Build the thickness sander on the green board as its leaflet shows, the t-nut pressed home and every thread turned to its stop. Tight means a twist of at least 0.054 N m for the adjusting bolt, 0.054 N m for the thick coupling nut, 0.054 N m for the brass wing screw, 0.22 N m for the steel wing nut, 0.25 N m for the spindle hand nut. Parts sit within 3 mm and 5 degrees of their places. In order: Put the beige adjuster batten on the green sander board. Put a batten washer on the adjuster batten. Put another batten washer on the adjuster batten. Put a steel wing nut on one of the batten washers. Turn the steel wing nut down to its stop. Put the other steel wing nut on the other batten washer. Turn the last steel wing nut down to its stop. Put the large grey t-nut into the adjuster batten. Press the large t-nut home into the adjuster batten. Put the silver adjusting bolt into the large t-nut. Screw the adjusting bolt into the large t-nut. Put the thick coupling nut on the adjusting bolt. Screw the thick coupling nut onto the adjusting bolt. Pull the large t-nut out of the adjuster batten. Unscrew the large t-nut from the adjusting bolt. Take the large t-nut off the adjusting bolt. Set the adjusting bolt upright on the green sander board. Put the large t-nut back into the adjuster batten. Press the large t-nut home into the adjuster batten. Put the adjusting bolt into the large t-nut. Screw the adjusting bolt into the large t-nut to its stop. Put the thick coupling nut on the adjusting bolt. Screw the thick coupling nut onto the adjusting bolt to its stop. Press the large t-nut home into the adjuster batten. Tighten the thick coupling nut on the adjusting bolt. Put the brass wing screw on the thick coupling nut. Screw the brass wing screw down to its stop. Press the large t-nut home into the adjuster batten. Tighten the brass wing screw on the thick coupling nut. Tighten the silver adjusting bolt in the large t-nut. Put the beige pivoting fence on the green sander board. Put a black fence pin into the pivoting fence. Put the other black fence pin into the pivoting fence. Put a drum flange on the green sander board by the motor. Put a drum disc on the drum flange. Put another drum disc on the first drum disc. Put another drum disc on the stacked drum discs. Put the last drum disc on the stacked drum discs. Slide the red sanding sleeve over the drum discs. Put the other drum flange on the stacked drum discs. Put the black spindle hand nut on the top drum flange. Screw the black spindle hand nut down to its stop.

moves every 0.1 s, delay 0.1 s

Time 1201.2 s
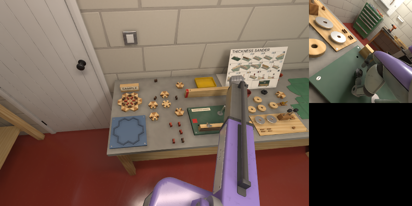C552 R628699379500600500526500404017t516521605i517572605m507534582r492529573l483531565e607644382

Rl500501502
Rr500501502l500501502
Rm500501501l500501502
Rr500501501l500501502
hold
Rl500500502
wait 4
R501500498
R501501498
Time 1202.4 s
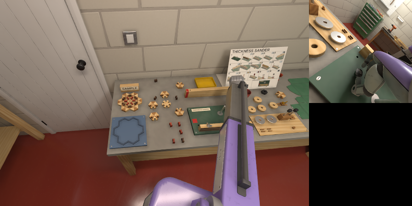C552 R628699379500600500526500404016t517523604i517573605m506536586r491531578l482532570e607644382

hold
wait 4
R500499500
R500499501
hold
hold
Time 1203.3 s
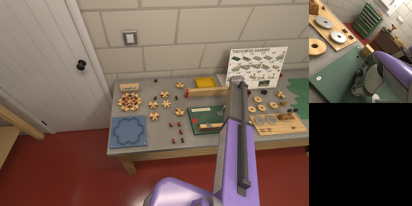C552 R628699379500600500526500404016t517523604i517573605m506536586r491531578l482532570e607645382

hold
Rt500504500i500496500
Rt500505500i500495500
Ri500495500
Ri501495499
Rt500502499i501495499
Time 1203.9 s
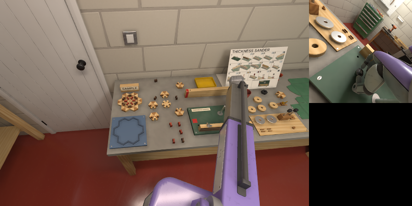C552 R628699380500600500526500404009t517527605i517568605m506536586r491531578l482532570e607645383

Ri501495499
Rt500503500i500495500
Rt500499500i499500500
Rt500501499i500498499m500500499r500499498l501500499
Rt501503498i501497498m500498496r500499496l501499497
Rl501499496
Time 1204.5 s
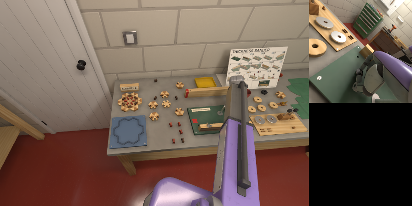C552 R628699380500600500526500404006t517528604i518564605m506536586r491531578l482532570e607645383

Rt501504499i501496498m500498496r500499496l501499496
Rt500503499i501495498m500498496r500499496l501499496
Ri500496499m501499496r500499496l501500496
Rt499503499m501499496r500499496
Rm500499496r500499496l501500498
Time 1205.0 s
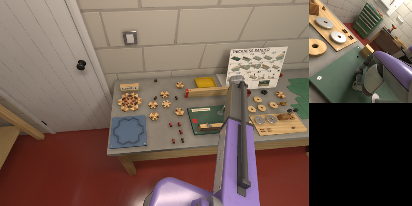C552 R628699380500600500526500404001t518531604i519562604m506533580r492530573l483530564e607645383

R500501499
R500502499m500500497r500500497l501500499
hold
hold
hold
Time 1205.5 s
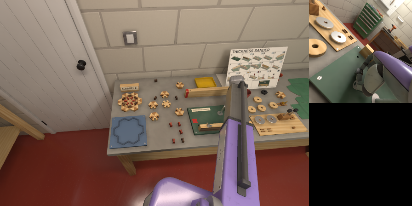C552 R628699380500600500526500404001t518532604i518562604m507533575r492529569l483531561e607645383

R501502498500485500500r500500497
R501502498500469500500
R501502498500456500500
R501502498500450500500
R501503498500446500500
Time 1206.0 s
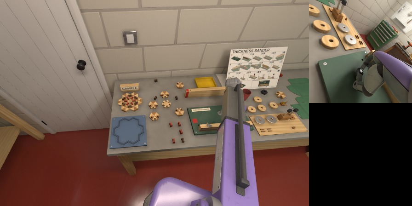C552 R629699380500600500565500424001t518532604i518563604m507533575r492529568l483531560e600644377

R501502498501444500500
R501502499501445500500
R501502499501445500500
R501503500501446500500
R501503500501444500500
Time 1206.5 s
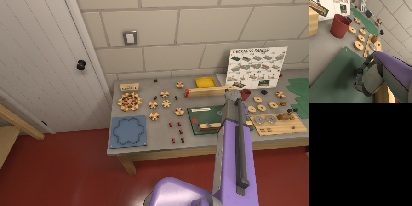C552 R629699379499600500600501508001t518532604i518563604m507533575r492529568l483531560e592644354

R501503500501445499500
R501503500501447499500
R501503500501449500500
R501503500501449501500
R501503501501449501500
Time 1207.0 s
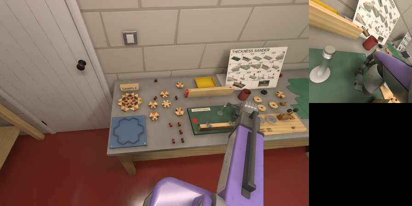C552 R630699380500600499555501584001t518532604i518563604m507533575r492529568l483531560e602643335

R500503501501447500500
R500503501501445500500
R500503501500444501500
R499503501500444501500
R499503501500445501500
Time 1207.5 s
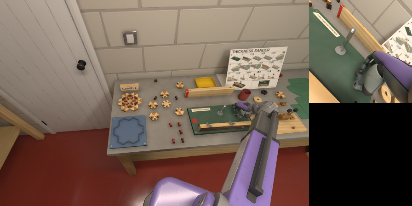C552 R630699380501600500466500594001t518532604i518563604m507533575r492529568l483531560e624644336

R499503501500445501500
R499503501499445501500
R498503500499445501500
R498503500499445501500
R499503499499449501500
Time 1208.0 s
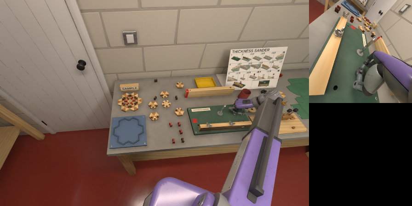C552 R629699381500600501404500528001t518532603i518563604m507533575r492529568l483531560e640644355

R499503499499456500500
R499502499499471500500
R499502499499486500500
R500503499
hold
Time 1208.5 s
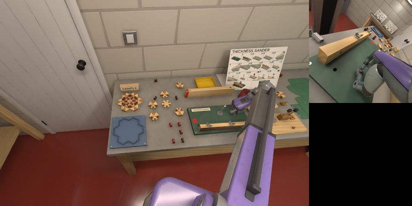C552 R629699381500600500403500475001t518532603i518563604m507533575r492529568l483531560e640644371

hold
R500502499t500501500
Rt499498500i500499500m500501503r499501502l500500502
R500501499t498493501i499506501r499500505l500501508
Rt499492501i499509501m499503510r499502509l499502507
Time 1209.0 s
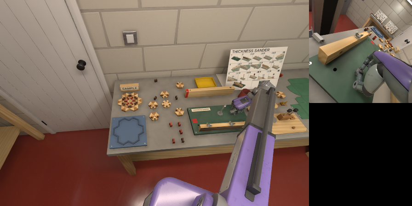C552 R629699381500600500403500475002t518531604i518563604m507533576r492529569l483531561e640645371

Rt500493502i499510502l499501505
Rt500497500i499508501m499502507r500501503
Ri499503500m500501503r500501502l500501504
Ri499500500
Ri500498500
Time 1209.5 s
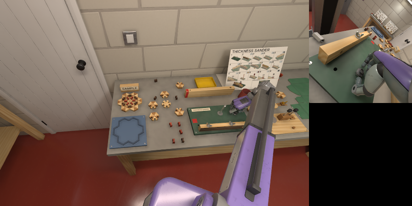C552 R629699381500600500403500475016t517523604i517574605m506536586r491531578l482532569e640645371

Rm500500501
Rl500500501
R500499498501510500500
R500499498501527500500
R501499497500543500500
R501499498500553500500
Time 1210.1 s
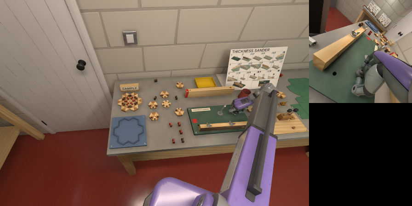C552 R629699380500600500400500498016t517523604i517572605m506536587r491532579l482532571e641645367

R501499498501559500500
R501499498501560500500
R501499498501560500500
R500499498501559500500
R500499498501559499500
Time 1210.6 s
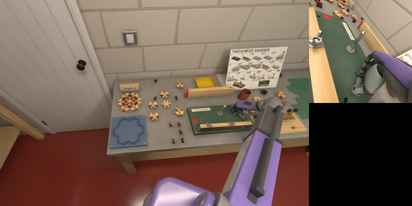C552 R629699380499600499444500583016t517523604i517572605m506536587r491532579l482532571e634644343

R500499497501560499500
R500498497501558499500
R499498498501554499500
R499499499501551498500
R498500499500549498500
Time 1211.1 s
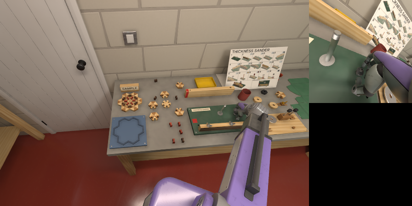C552 R630699379498600500538501592016t517523604i517572605m506536587r491532579l482532571e611643332

R498499499500550499500
R499498499500553499500
R500498500500556498500
R500499500499558498500
R499499500499560499500
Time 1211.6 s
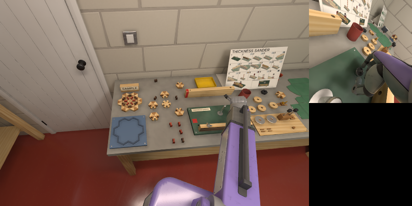C552 R629699379498600501597501526016t517523604i517572605m506536587r491532579l482532571e594643343

R499499500499560499500
R499499500498559499500
R499499501498560500500
R499499501498559501500
R499499500499553501500
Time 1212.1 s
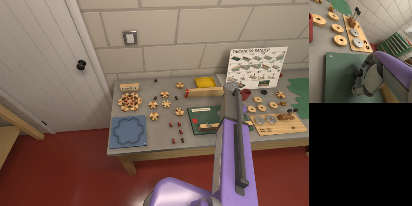C552 R628699379500600502572501430016t517523604i517572605m506536587r491532579l482532571e595644369

R500499500499543501500
R500498500499529500500
hold
R500499499499503501500
hold
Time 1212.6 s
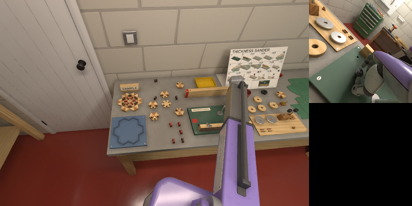C552 R628699379500600501527501404016t517523604i517572605m506536587r491532579l482532571e607644382

hold
Ri500499500
Rt501504500i501496500
Rt501505500i501495500
Ri501495500
Ri500495500
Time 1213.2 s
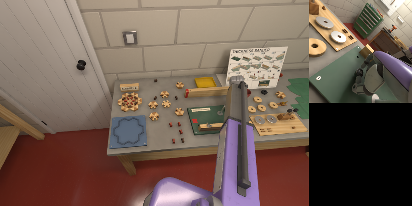C552 R628699379500600500527500404010t517527604i518568605m506536587r491532579l482532571e607645382

Rt500502500i500495499
Rt500502500i500495499
Rt500498500i501497499
Rt500501499m500500499r500499498l501500499
Rt500503498i500497498m500499496r500499496l501499497
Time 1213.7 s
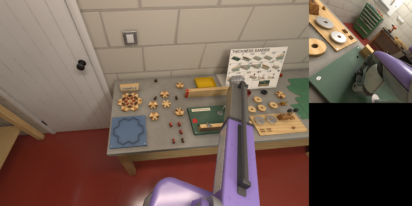C552 R628699379500600500527500404007t517528604i518563605m506536587r491532579l482532571e607644382

Rm500498496l501499496
Rt500504498i500496498m500498496r500499496l501499496
Rm500498496r500499496l501499496
Rt500503499i501495498m500498496r500499496l501500496
Rm500499496r500499496l501500497
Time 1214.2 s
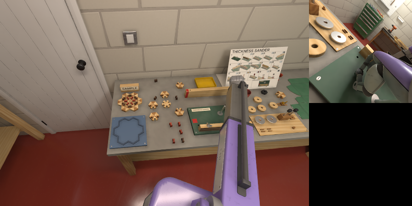C552 R628699379500600500527500404002t518531603i518562604m506534581r491530574l483531564e607644382

Rm500499496r500499496l501500497
Rr500499496
R500501499m500500497r500500496
R500502499
hold
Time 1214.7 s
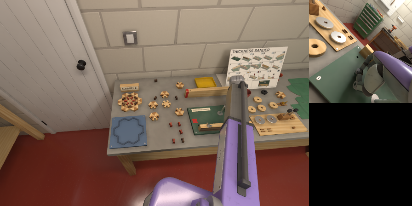C552 R628699379500600500527500404001t518531604i518562604m507533576r492529569l483531560e607644382

hold
hold
R501502499500486500500
R501502499500470500500
R501502498500456500500
R501502498501449500500
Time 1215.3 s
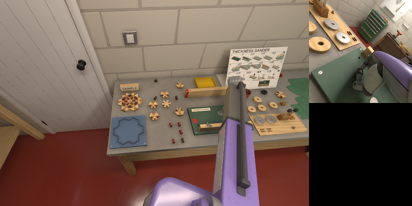C552 R628699379500600500544500410001t518531604i518562604m507533575r492529569l483531560e603644380

R502502498501446500500
R502502499501445500500
R502502500500445499500
R501502500500444499500
R501502500501445500500
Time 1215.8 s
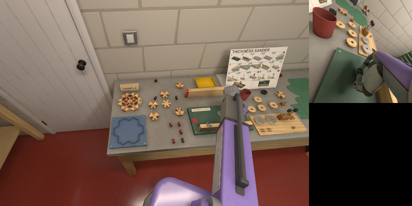C552 R629699379499600500598501479001t518531604i518562604m507533575r492529569l483531560e592644359

R501503500501444500500
R501503500501446500500
R501502500501447500500
R501502501501449500500
R501502501501449500500
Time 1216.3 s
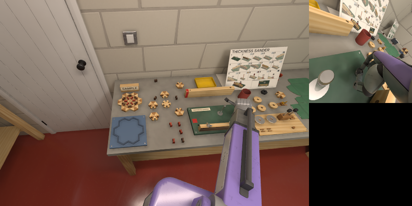C552 R630699380499600499575501566001t518531604i518562603m507533575r492529568l483531560e599643338

R501503501501448501500
R500503501501446501500
R500503501501445501500
R499503501501445501500
R499503501501445501500
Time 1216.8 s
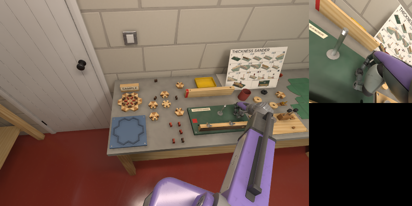C552 R630699380501600499494501600001t518531604i518562603m507533575r492529568l483531560e619643334

R499503501500445501500
R499503500500445501500
R498503500500444501500
R498503500499444501500
R498503500499445500500
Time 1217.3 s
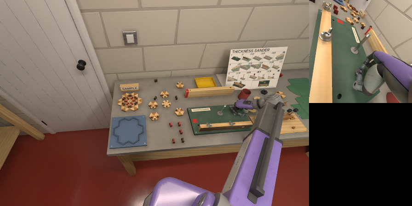C552 R629699381501600501416500554001t518531604i518563603m507533575r492529568l483531560e638644350

R498502499499450500500
R498502499499456501500
R499502499499470501500m500500499r500500497
Rt500503498m500500497r500500496l500500499
R500502499500496500500
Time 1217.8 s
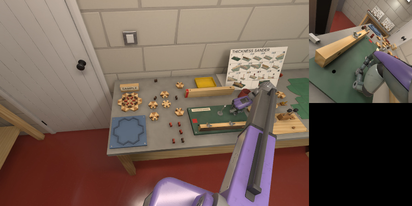C552 R628699381500600501402500479001t518532604i518563604m507533575r492529568l483531560e640644370

Ri501494498m500500497r500500496l501500498
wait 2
Rt500502499i501496499
R500501499t500501500i500499500r499500500l500500501
Rt500499500i500501500m500500501r500500501
hold
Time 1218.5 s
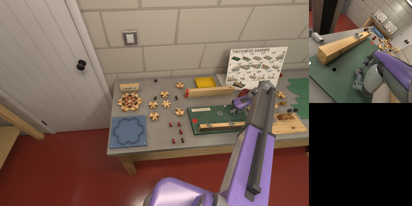C552 R628698381499600501403500475001t519532604i519563604m507533571r492529565l483531557e640644371

R500501498t500498500i500501500
Rt500498500i500502501
Rt500496500i499505501
R500500499t499493502i498510502m500501506r500500503l500501504
Rt499494501i498510502m500502510r499501505l500500505
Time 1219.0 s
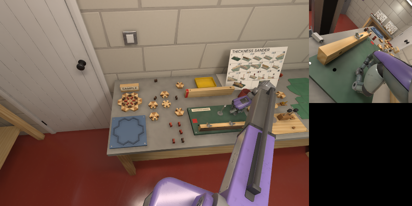C552 R628699381499600501403500475005t519529604i518565604m507533572r492529566l483531558e640644371

Rm500502511r499501506l500499507
Rt499499499i500501500m500502508r499502505l500501507
Ri500498500m500502505r500502504
R500499499500509500500r500501503l500502505
R501499498500525500500r500500502
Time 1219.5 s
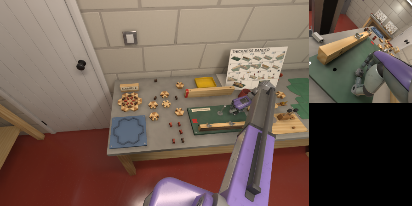C552 R628699381500600501403500475016t517523604i517574605m507535585r491531575l482531566e640645371

R501499497500540500500r500500502
R501499498500549500500m499500501l500500502
R501499498500553500500
R501499498501554500500
R501499498501556500500
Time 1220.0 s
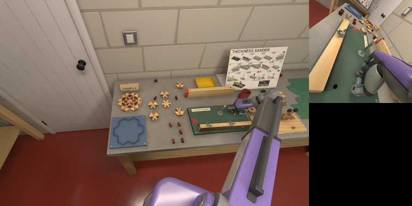C552 R629699380500600499408500540016t517523604i517573606m506536587r492532578l482532570e640644354

R500499498501555500500
R500499498501555499500
R500499498501555499500
R500499498501555499500
R499499498501555499500
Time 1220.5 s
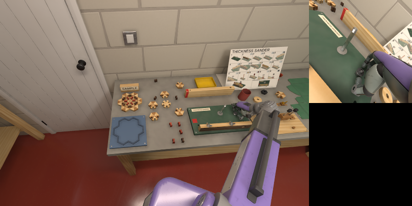C552 R629699380499600499479501598016t517523604i517573606m506536587r492532578l482532570e623644335

R499499498500554499500
R499498498500551498500
R499498499500550498500
R498499499500551498500
R499499500500552499500
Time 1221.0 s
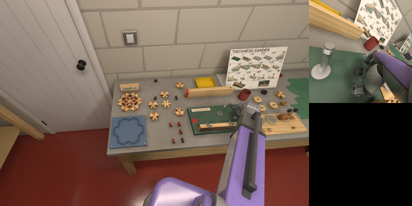C552 R629699379498600500565501576016t517523604i517573606m506536587r492532578l482532570e602643335

R499499500500553498500
R499498500499552498500
R499499500499544499500
R499499500499533499500
R500499499499519499500
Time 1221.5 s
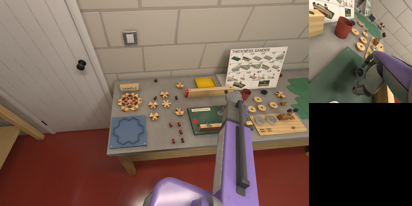C552 R629699379499600501600501500016t517523604i517573606m506536587r492532578l482532570e592643352

hold
R500499499
hold
hold
Ri500499500
Rt501504500i501495500
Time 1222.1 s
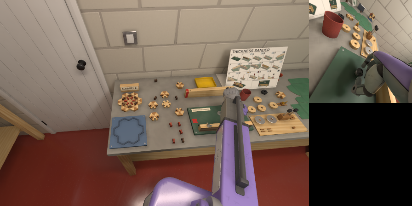C552 R629699379500600500599500483016t517523604i517573606m506536587r492532578l482532570e591644357

Rt501505500
Ri501495499
Rt500503500i500495499
Ri500495499
Rt500502500i501495499
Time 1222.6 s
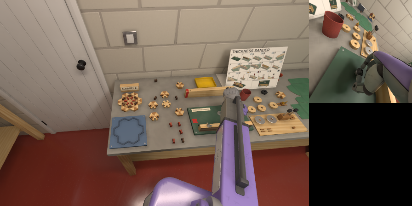C552 R629699379500600500599500483007t518528604i518566605m506536587r492532578l482532570e591644357

Rt500503500i501495499
Rt500499500i500499500
Rt500502499i500498499m500500498r500499498l501500499
R500500500t500503498i500497498m501498496r500499496l501499497
Rt500505498i500496498m501498496l502499496
